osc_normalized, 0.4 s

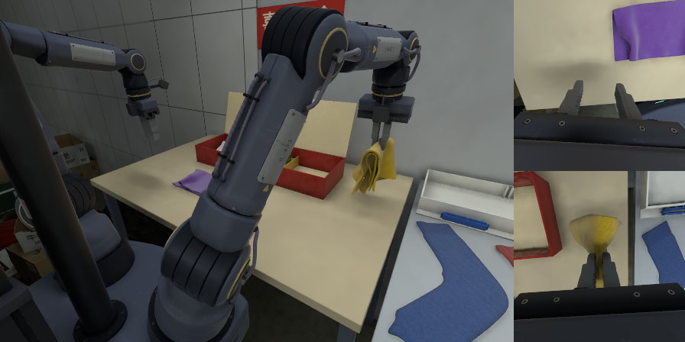R 520 -414 199, 14 -2 -99, -16 -99 0, 9. L 399 259 180, 8 -3 -100, -33 -94 0, 46. Base. Camera -175 -413 433, 80 41 -44, 44 -90 -3

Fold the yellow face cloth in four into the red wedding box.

[0.000, 0.012, 0.001, 0.000, 0.000, 0.000, 0.89, -0.001, 0.005, -0.001, 0.000, 0.000, 0.000, 0.16, 0.000, 0.000, 0.000]
